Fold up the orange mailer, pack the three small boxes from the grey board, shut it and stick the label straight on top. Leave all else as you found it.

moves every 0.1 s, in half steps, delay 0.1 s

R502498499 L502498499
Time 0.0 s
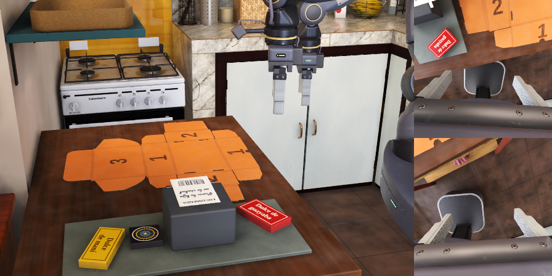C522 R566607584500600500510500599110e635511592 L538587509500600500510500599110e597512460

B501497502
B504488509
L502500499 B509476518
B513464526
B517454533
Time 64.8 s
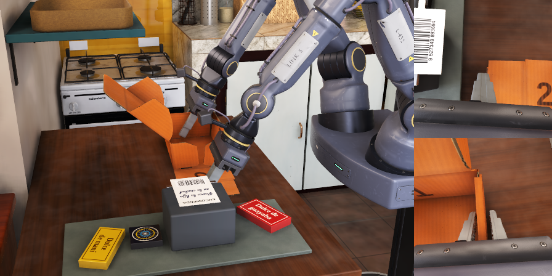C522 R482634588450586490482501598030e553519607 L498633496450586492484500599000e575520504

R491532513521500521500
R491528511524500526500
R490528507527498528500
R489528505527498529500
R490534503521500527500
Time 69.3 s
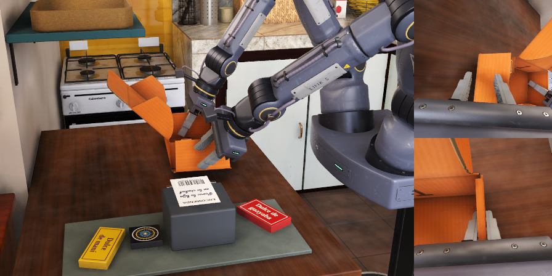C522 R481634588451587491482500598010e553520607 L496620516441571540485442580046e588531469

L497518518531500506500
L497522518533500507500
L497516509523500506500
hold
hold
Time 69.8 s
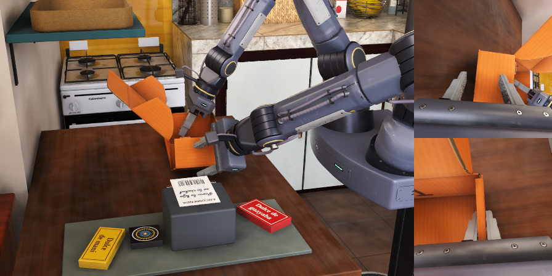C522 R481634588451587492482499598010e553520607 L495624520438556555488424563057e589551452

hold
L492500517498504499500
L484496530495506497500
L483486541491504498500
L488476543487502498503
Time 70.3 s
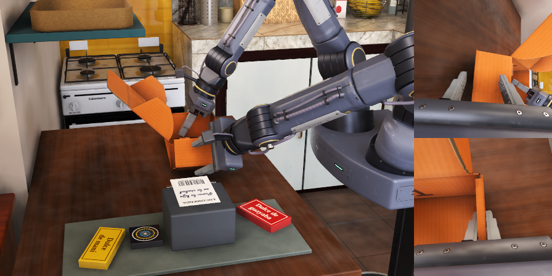C522 R481634588451587492482499598010e553520607 L493623523440557556489424564057e586550454

L493474546485500498500
L493478546485500498506
L495486545482500497500
L494492543478500496506
L494498543476500497500
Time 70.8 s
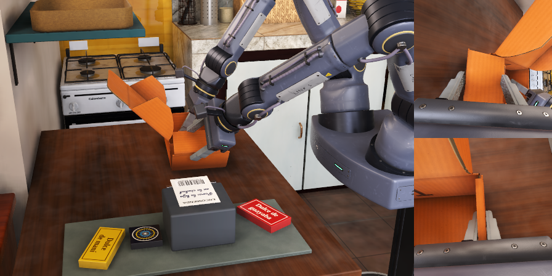C522 R481634588451587492482499598010e553520607 L491618533441565549488434574064e579535472

L495502541476500495500
L497504532471500494500
L498506521465500494494
L500506513463500494500
L498508509461500495488
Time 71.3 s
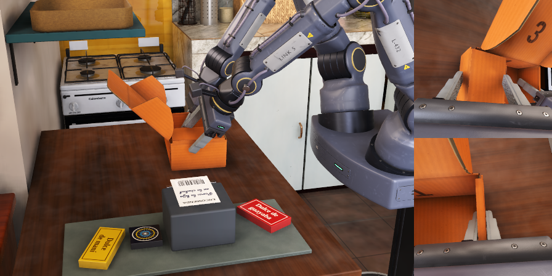C522 R481634588451587492482500598010e553520607 L490619542445577531486454588070e576521501

L499510502460500493500
L501512502458500493494
L500516500458500493500
L500516500463500494485
L502518493476500497500
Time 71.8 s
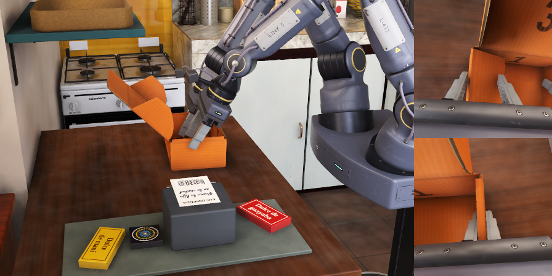C522 R481634588451587491482500598010e553520607 L490621542449586501484490598053e577519532

L501522498492502500486
L502530493
L501534498502502499490
L503538495501500498490
L501540498501500498490
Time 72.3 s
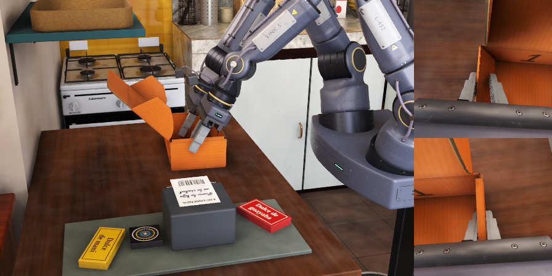C522 R481634588451587492482499598010e553520607 L490625539450586491484501599021e576521540

L501542498
L502540499501502498495
L502532499
L502526499501500496500
hold
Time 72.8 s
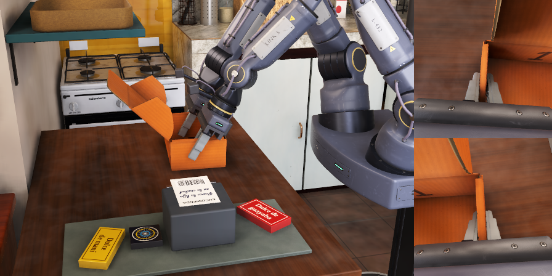C522 R481634588451587492482500598010e553520607 L490629537449586492484500599011e574523540

hold
hold
hold
hold
hold
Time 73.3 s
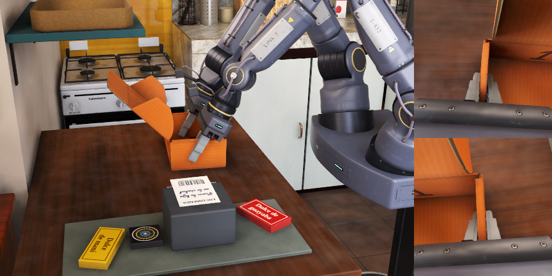C522 R481634588451587491482500598010e553520607 L490630537450586492484500599010e573523540

hold
L502518501
R499518504500500506516 L504526501
R503508503500502506500 L504532501
R507494504500504506500 L502534501501500498509
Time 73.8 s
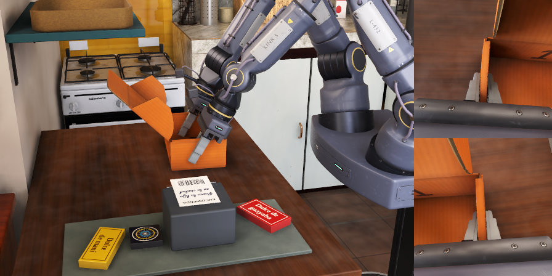C522 R481634588451587492482499598010e553520607 L490632537450586492484500599009e572524541

R509470503 L502532499500500500500
R513440502498502507500 L501532496497498503516
R533414507 L497528490488498508500
R549404511501496502515 L496526487478498511523
R544420521510480499500 L495524485470500513500
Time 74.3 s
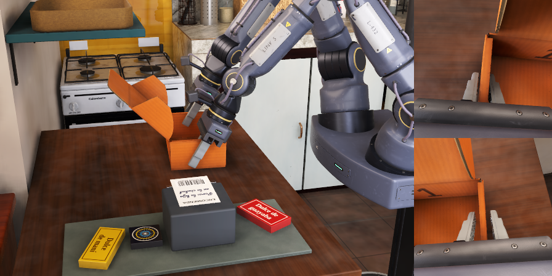C522 R485623590449585492485500599026e563514611 L490634537450586490484502599023e571525543

R527446529520460496500 L494526485467502514500
R513462538526444495500 L494526487465502515500
R509468543530436495500 L494528487465502517500
R509470545532432495500 L495530491475500514500
R509470545532430495500
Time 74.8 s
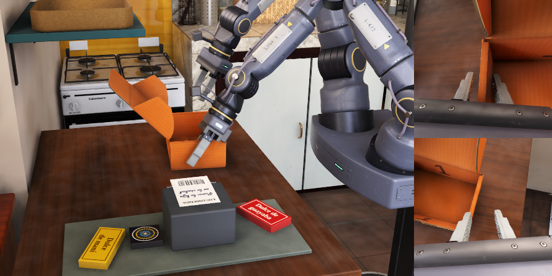C522 R493608598454588489449484585041e575510632 L489632535444578472488525596034e576532562

R507470546531430493500
R509470545533430492500
R509470545534430494500
R507470546532430495500
R507472546532432495500
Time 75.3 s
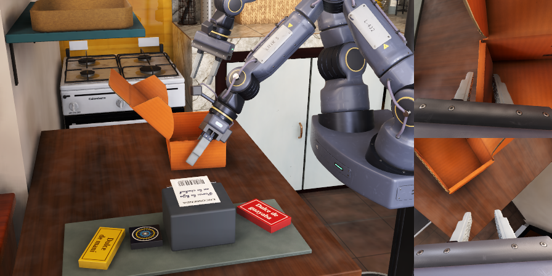C522 R496600610466594491410470531041e581510641 L489632535443576470488528595033e577533565

R507472544530436495500
R504484528520460496500
hold
R499500498502498499500
hold
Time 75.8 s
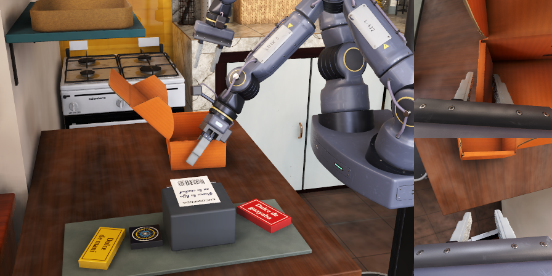C522 R497595619472596496405472485041e583511643 L489632535443576470488529595034e577533565

L500532492
L498512499500496506500
L500490506507498502500
L505476509524496497500
R502498499 L515464510541496490500
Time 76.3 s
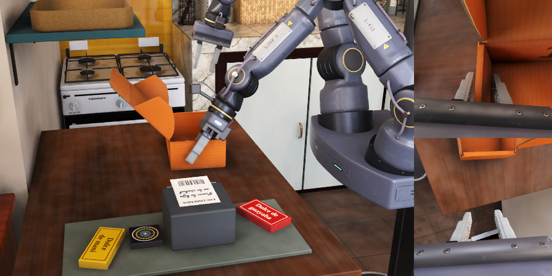C522 R497595619472596496405472485041e583511643 L488630536444579474488524596033e577531562

L531444507538496489500
L548428507527500492540
L564428498512510492540
L572440477502522491540
L581462451496540487540
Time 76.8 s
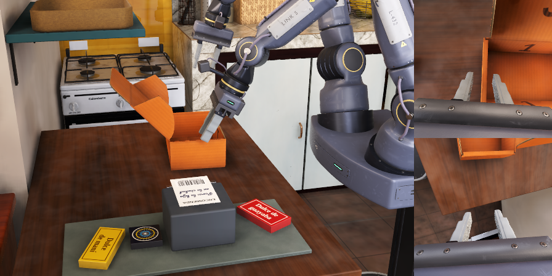C522 R497595619472596496405472485041e583511643 L500615537451587495492501600041e586514533

L591478427493554483530
L587492407493560483500
L576500396493560483500
L555512388493556483500
L536520381493552483500
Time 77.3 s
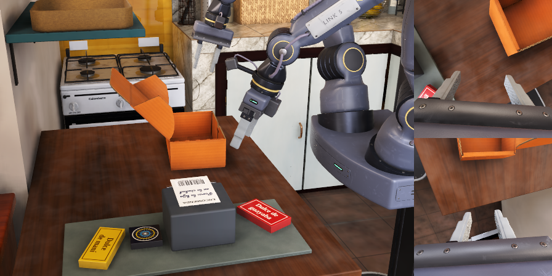C522 R497595619472596496405472485041e583511643 L520611516466593510540504592078e602510502

L524524376494548485500
L518524376494544487500
L517524382495542489500
L516526393495538489500
L514528414496524493500
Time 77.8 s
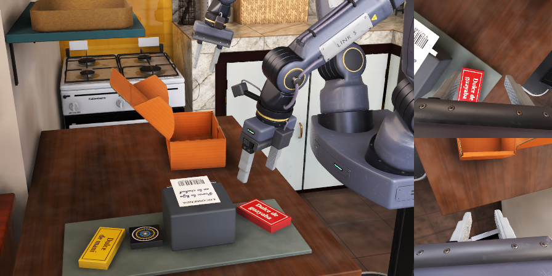C522 R497595619472596496405472485041e583511643 L526617484483597517574501568078e599514489

L510530443497510497500
L505520474
hold
hold
L502498501
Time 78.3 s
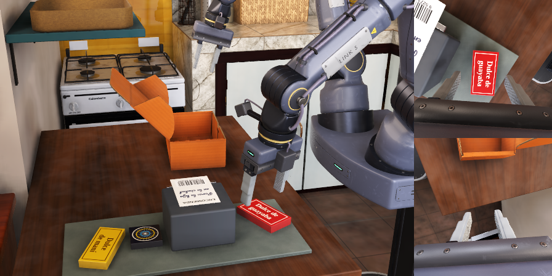C522 R497595619472596496405472485041e583511643 L527622474487598516579500562078e594518485

hold
hold
hold
L501498502
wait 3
L502518501
L504536501
L504544499
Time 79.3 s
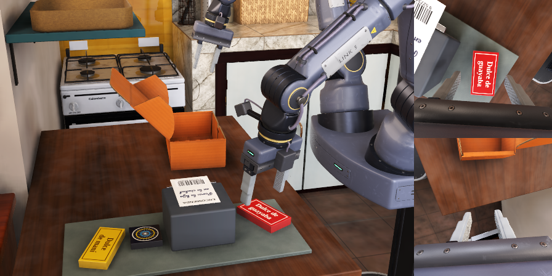C522 R497595619472596496405472485041e583511643 L527623474487598516578500562078e594518484

L504542499
L504532499
L504524501500500500473
L502512499
hold
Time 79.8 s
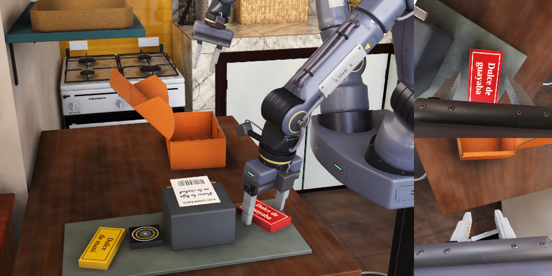C522 R497595619472596496405472485041e583511643 L528633474487598516579500562078e589521482

hold
hold
hold
L502496501
L501482502500500500497
L502462506
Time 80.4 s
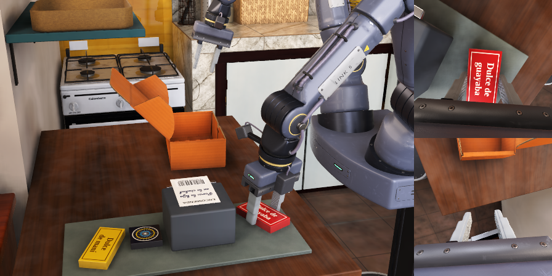C522 R497595619472596496405472485041e583511643 L528634474487598516579500562053e589522482

L499436519
L498420534500496500500
L494432552500478500500
L493460567500456500500
L489470591500436500500e517474549
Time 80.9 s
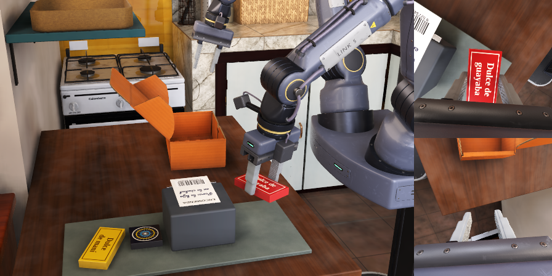C522 R497595619472596496405472485041e583511643 L527619480486598515574500567053e597516487

L488472608500424500500
L487472612500420500500
L483474613502420501500
L476478609502426501500
L467484608500436500500
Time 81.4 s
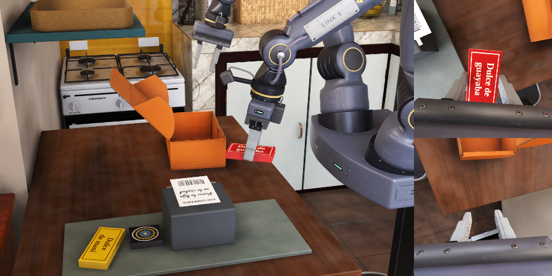C522 R497595619472596496405472485041e583510643 L523612507480598504518500598053e600510501

L450488613500458500500
L435494617
L423500612
L419504607
L420506611
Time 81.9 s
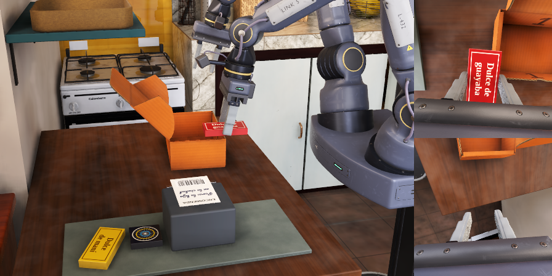C522 R497595619472596496405472485041e583510643 L508610536480598497487500599053e586513521

L429508613
L449506594
L466504577
L485502540
L496500514
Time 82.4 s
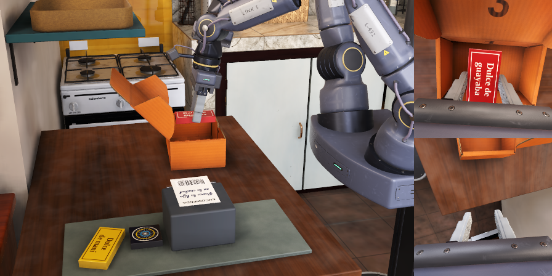C522 R497595619472596496405472485041e583510643 L492612562480598497487500599053e571524538

L501496498
hold
hold
hold
hold
L503498495
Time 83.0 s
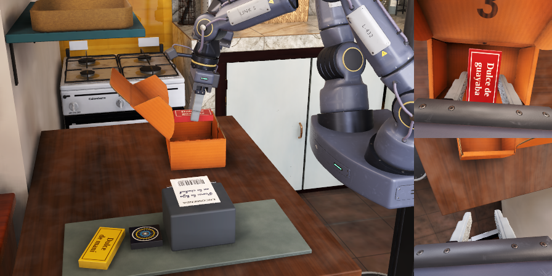C522 R497595619472596496405472485041e583510643 L491612564479598498487500599053e571524539

hold
hold
hold
L504532499e491512513
L504568499
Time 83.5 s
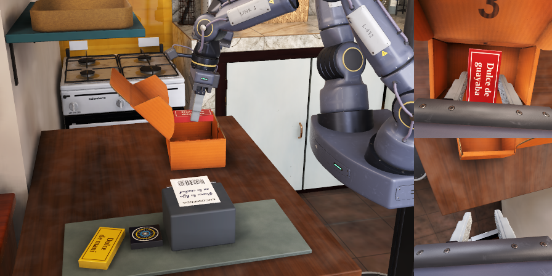C522 R497595619472596496405472485041e583510643 L491613564479598498487500599053e571524539

L504590499
L502584499500498500500
L504564499
L504538499500500500515
L504518499
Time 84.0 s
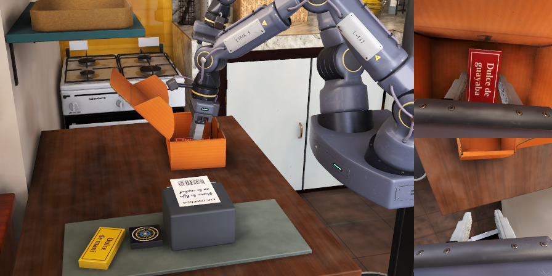C522 R497595619472596496405472485041e583511643 L491633564480598497487500599053e565531543

hold
hold
hold
hold
L503494497
L503476497
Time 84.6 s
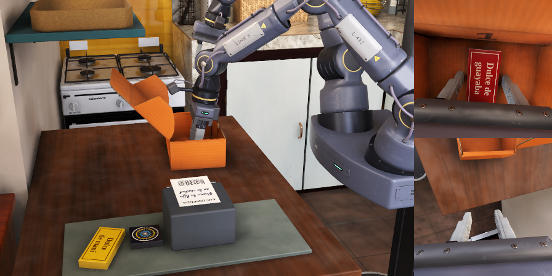C522 R497595619472596496405472485041e583511643 L491634564480598497487500599068e564532544

L504452499
L506418500
L512398492500500500513
L514408456501498502500
L516434414
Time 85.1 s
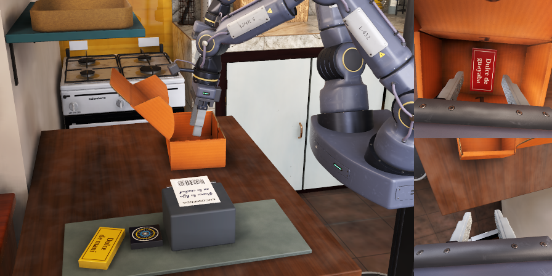C522 R497595619472596496405472485041e583511643 L492619564480598497487500599068e570525540

L515466381500498500500
L512486365499498498500
L506498358499496498500
L495500364
L470506369500496500500
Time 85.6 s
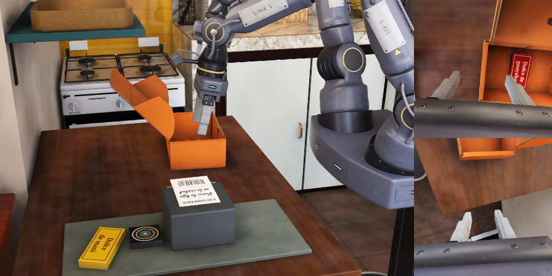C522 R497595619472596496405472485041e583511643 L495610534480598497485500599081e577518523

L442512380
L416518398500496500500
L400522409
L394524415
L401524410499498502500
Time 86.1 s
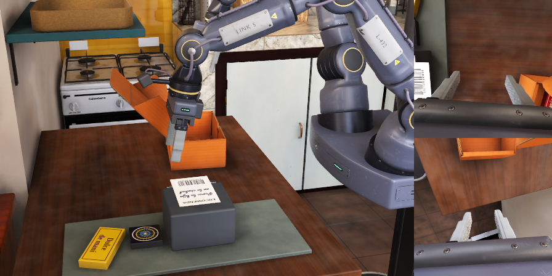C522 R497595619472596496405472485041e583511643 L478614504480598497482500598081e564529511

L436522396
R504498499 L479520379
L512516365501498502500
L530516368
L532514382
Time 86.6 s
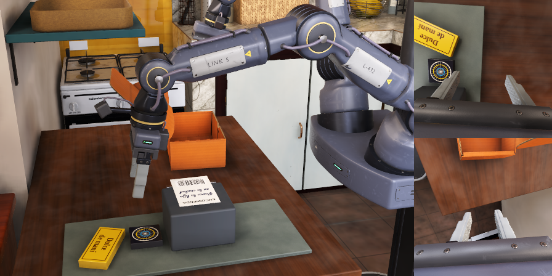C522 R497595619472596496405472485041e583511643 L466620475480598496481500598081e552547497

L524512405
L515506445
L508500483
L502496501
hold
